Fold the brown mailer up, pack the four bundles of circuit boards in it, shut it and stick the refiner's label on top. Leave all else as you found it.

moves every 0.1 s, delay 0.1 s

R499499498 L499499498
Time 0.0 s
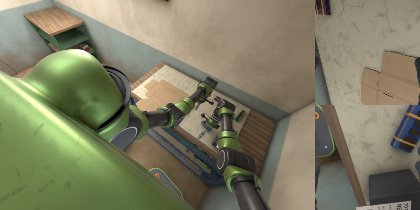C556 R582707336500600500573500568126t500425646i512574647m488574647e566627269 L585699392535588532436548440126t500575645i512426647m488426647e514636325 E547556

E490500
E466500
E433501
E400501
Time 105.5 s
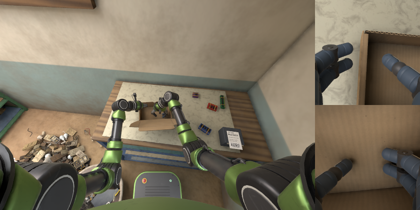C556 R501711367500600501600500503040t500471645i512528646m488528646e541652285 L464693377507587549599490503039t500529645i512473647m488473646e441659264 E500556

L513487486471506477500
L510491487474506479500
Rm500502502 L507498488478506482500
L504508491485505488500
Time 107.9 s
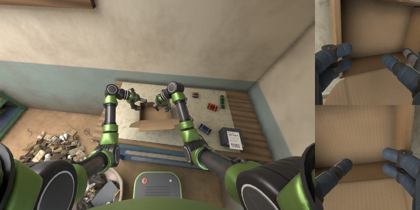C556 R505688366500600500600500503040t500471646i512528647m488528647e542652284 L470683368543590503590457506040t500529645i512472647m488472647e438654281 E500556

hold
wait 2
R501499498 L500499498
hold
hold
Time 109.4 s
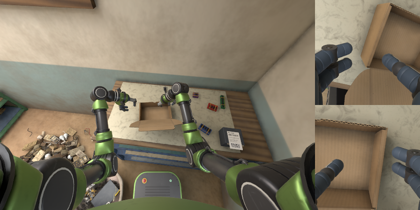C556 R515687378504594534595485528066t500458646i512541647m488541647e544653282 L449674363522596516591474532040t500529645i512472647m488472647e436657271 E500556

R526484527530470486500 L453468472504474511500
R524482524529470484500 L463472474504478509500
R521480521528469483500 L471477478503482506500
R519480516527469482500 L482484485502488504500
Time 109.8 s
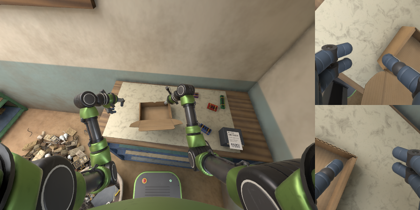C556 R523681388501576565577458548066t500458646i512541647m488541647e547654278 L433664355505597525581482556040t500529645i512472647m488472647e436659262 E500556

R517480512526468481500
R515480507524468480500
R513481504523468479500
R512483500521468478500
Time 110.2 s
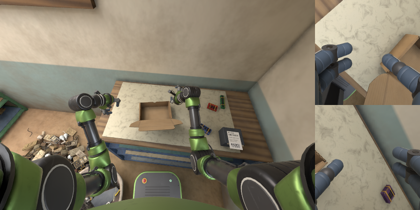C556 R529674393489556582546430554066t500458646i512541647m488541647e549656275 L429661352501597526577483562040t500529645i512472647m488472647e437660259 E500556

R511485496520468477500
R510487491519468475500
R510490488517468474500
R510492484515467473500
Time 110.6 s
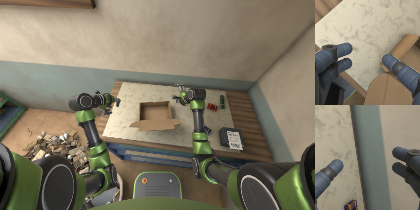C556 R532669392470542586506411546066t500458646i512541647m488541647e551657271 L429661352500597526577483562040t500529645i512472647m488472647e437659259 E500556

R510496482514467473500
R512499478512467472500
R513502476511467472500
R516505473508468471500
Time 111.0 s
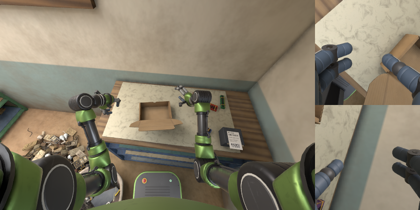C556 R535668386452542578464410526066t500458646i512541647m488541647e552658266 L429661352500597526577483562040t500529645i512472647m488472647e437659259 E500556

R518507471507468470500
R521510469505468469500
R523512467504468469500
R527513466502468469500
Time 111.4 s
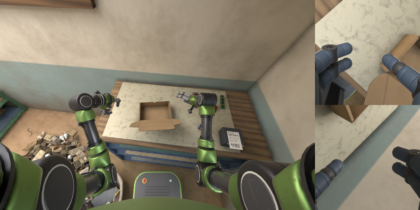C556 R541671377443554562431428500066t500458646i512541647m488541647e553659262 L429661352500597526577483562040t500529645i512472647m488472647e437659259 E500556

R530513464500469468500
R534513463498469468500
R538512462496470467500
R541512461494470467500
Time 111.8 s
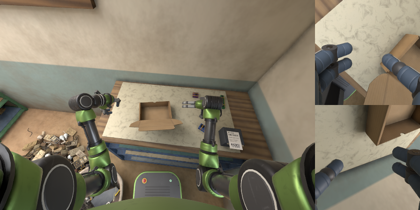C556 R551676365448574542415456472066t500458646i512541647m488541647e553660258 L429661352500597526577483562040t500529645i512472647m488472647e437659259 E500556

R544510460493470467500
R547507460491471467500
R549505460489472468500
R548503463489474470500
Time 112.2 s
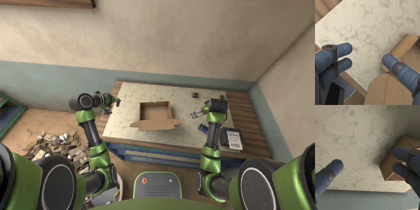C556 R565680351468593520418484445066t500458646i512541647m488541647e553660254 L429661352500597526577483562040t500529645i512472647m488472647e437659259 E500556

R544503467489477474500
R536508472490482479500
R527513479492487483500
R517512486495492489500
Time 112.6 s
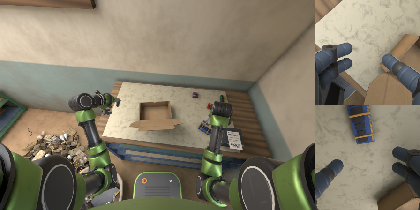C556 R580682341493600504431498427066t500458646i512541647m488541647e552660250 L429661352500597526577483562040t500529645i512472647m488472647e437659260 E500556

hold
R503503497
hold
hold
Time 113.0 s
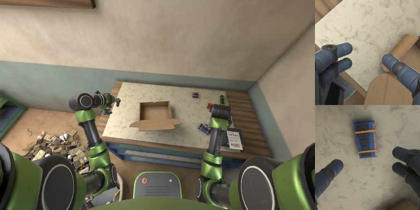C556 R583684338500600500435500424066t500458646i512541647m488541647e552661247 L429661352500597526577483562040t500529645i512472647m488472647e437660260 E500556

hold
R500501499 L500502498
R500508499e500509501 L500509498e500509500
R500518499e500518501 L500518498e500518500
R500526499e500526501 L500526499e500526500
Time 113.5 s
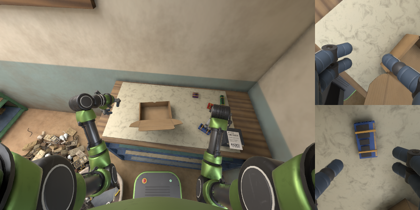C556 R583685338500600500435500424066t500458646i512541647m488541647e552661247 L429661352500597526577483562040t500529645i512472647m488472647e437660259 E500556

R500528499e500528501 L500528499e500528500
R500526499e500528502 L500526500e499528502
R500518499e500522502 L500518499e499521502
hold
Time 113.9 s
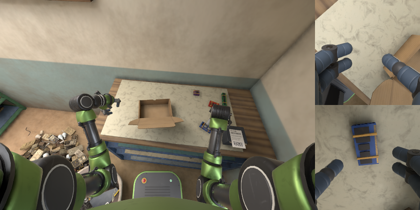C556 R583685338500600500435500424066t500458646i512541647m488541647e552661247 L429662352500597526577483562040t500529645i512472647m488472647e437660259 E500556

hold
hold
hold
R499515500500499500500
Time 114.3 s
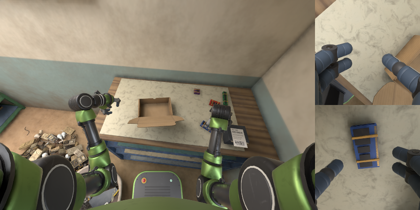C556 R583684338500600500435500424066t500458646i512541647m488541647e552661247 L429661352500597526577483562040t500529645i512472647m488472647e437660260 E500556

R498529501500498500500
R498537501
R499535500
R500527499
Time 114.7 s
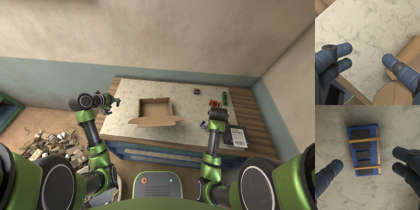C556 R583693339500600500436500423066t500458646i512541647m488541647e551661245 L429661352500597526577483562040t500529645i512472647m488472647e437659259 E500556

R500520499
R500511499
hold
R500501499
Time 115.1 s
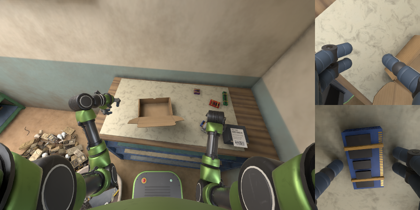C556 R583699339500600500436500423066t500458646i512541647m488541647e551660243 L429661352500597526577483562040t500529645i512472647m488472647e437659260 E500556

hold
R500500499
hold
Rt500505500i500495500m500495500
hold
Rm500495500
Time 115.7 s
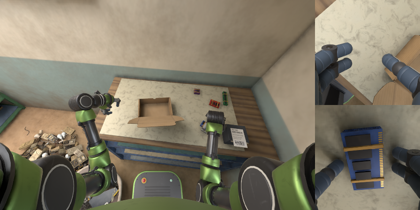C556 R583699339500600500436500423062t500460646i512539647m488539647e551660243 L429661352500597526577483562040t500529645i512472647m488472647e437660260 E500556

Rt500505500i500495500m500495500
Rt500505500i500495500m500495500
Rt500506500i500495500m500495500
Rt500506500i500495500m500495500
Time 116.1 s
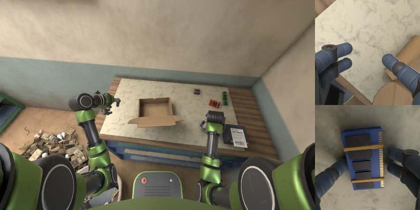C556 R583699339500600500436500423051t500466646i512534647m488534647e551660243 L429661352500597526577483562040t500529645i512472647m488472647e437659260 E500556

Rt500506500i500494500m500495500
Rt500507500i500494500m500495500
Rt500502500i500494500m500499500
Rt500505498i500497499m500497499
Rt500512496i500493498m500492498
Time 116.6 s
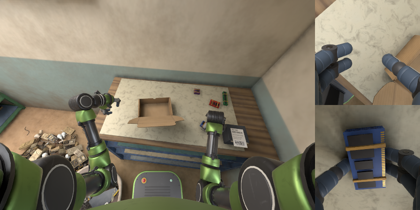C556 R583699339500600500436500423042t500470647i512529647m488530647e551660243 L429661352500597526577483562040t500529645i512472647m488472647e437660260 E500556

Rt500518494i500488497m500487497
Ri500487497m500486497
R500490499i500486496
R500472500
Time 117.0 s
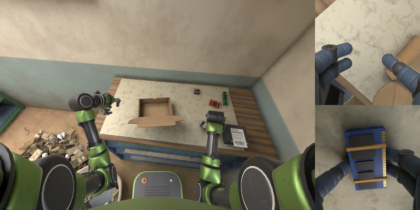C556 R583699339500600500436500423040t500473645i512529647m488529647e551660243 L429661352500597526577483562040t500529645i512472647m488472647e437659259 E500556

R500450501
R499432502500500501500
R489432507503505507500
R473446518507512516500
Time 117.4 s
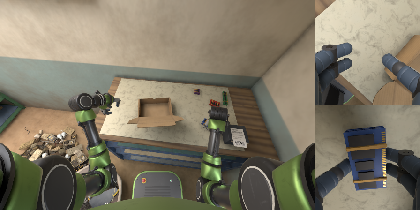C556 R583687339500600500436500423040t500473645i512529647m488529647e552661247 L429661352500597526577483562040t500529645i512472647m488472647e437659260 E500556

R459466528511520525500
R451481536512525530500
R449488538511527532500
R449489539510528533500
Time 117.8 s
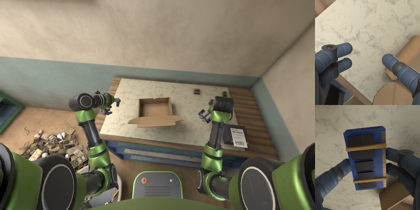C556 R571673347479597512424492435040t500473645i512529647m488529647e554660256 L429661352500597526577483562040t500529645i512472647m488472647e437659259 E500556

R452487538509529533500
R454485538507530533500
R458484538505530533500
R462482537503530533500
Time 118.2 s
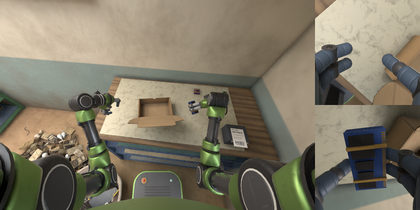C556 R555669361453582533414467460040t500472645i512529647m488529647e554659261 L429661352500597526577483562040t500529645i512472647m488472647e437660259 E500556

R466482536502531533500
R469481534500531533500
R473483532498532533500
R476483531496532532500
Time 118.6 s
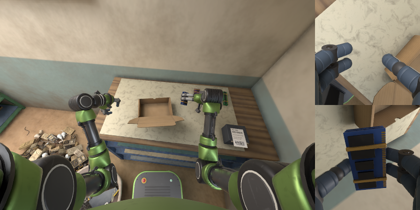C556 R542663374442561554423437487040t500472645i512529647m488529647e553658265 L429661352500597526577483562040t500529645i512472647m488472647e437660259 E500556

R479486529495532531500
R482488527493532530500
R485490525491532530500
R487493523489532530500
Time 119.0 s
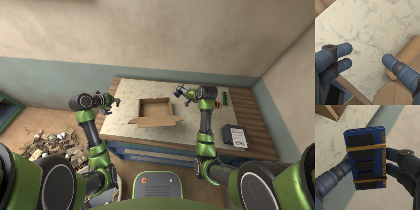C556 R535658384446543572450414514040t500472645i512529647m488529647e553657270 L429661352500597526577483562040t500529645i512472647m488472647e437660259 E500556

R488496520487532529500
R489500517485533528500
R490503513484533526500
R490506510482532525500
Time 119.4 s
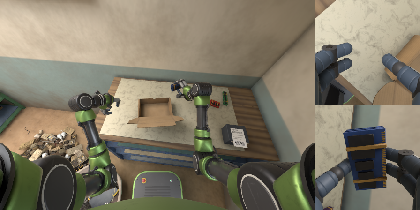C556 R531656392461539584490408538039t500472645i512529647m488529647e551656274 L429661352500597526577483562040t500529645i512472647m488472647e437660259 E500556

R490509506481532525500
R489511503479531524500
R488513498478531523500
R486515494476531521500
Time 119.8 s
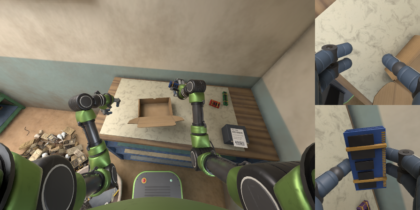C556 R528659395481548585532421552039t500472645i512529647m488529647e549655278 L429661352500597526577483562040t500529645i512472647m488472647e437660259 E500556

R485516489475531520500
R483517485473531519500
R481516481472531517500
R479515477471530516500
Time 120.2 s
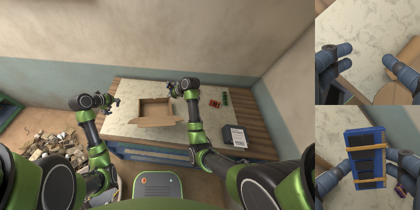C556 R523665393495568573567448553039t500472645i512529647m488529647e547653282 L429661352500597526577483562040t500529645i512472647m488472647e437659259 E500556

R477514473470530514500
R475512469469529513500
R472509466467529512500
R471506463466528511500
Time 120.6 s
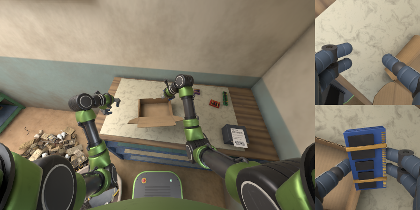C556 R516671384503588547589477538039t500472645i512529647m488529647e544651286 L429661352500597526577483562040t500529645i512472647m488472647e437660259 E500556

R471511463468526509500
R474525466471523507500
R479541474478517505500
R488554484
